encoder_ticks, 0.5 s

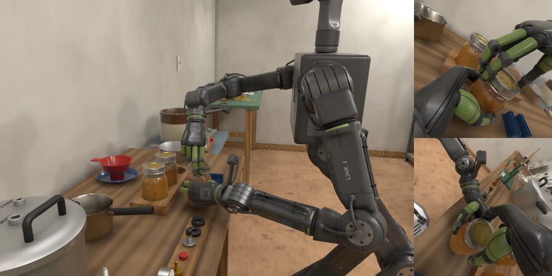R joints 77 23 -89 101 92 -54 -26, 381 60 131, 0 0 -100, -16 99 0, 85, tips 15 -3 124, 24 97 125, 6 97 125, -10 41 66, -21 39 59. L joints -20 22 -15 118 53 -21 39, 377 67 66, 24 -92 -31, -97 -26 1, 72, tips 14 -6 124, 23 -93 126, 6 -93 125, -10 -43 56, -22 -42 51. Torso joints 428. Base. Camera 166 1009 500, 19 -94 -27, -98 -20 1
2922,2308,1038,3199,3096,1429,1757,85,15,-3,124,24,97,125,6,97,125,-10,41,66,-21,39,59,1816,2300,1875,3395,2654,1806,2492,72,14,-6,124,23,-93,126,6,-93,125,-10,-43,56,-22,-42,51,428,0,0,2048

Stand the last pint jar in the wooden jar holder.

2917,2151,1077,2933,3329,1109,1130,85,15,-4,124,23,97,125,6,97,125,-10,41,66,-22,39,59,1816,2300,1875,3395,2654,1806,2491,58,16,-30,122,23,-81,126,6,-81,124,-10,-44,56,-22,-42,51,428,0,0,2048
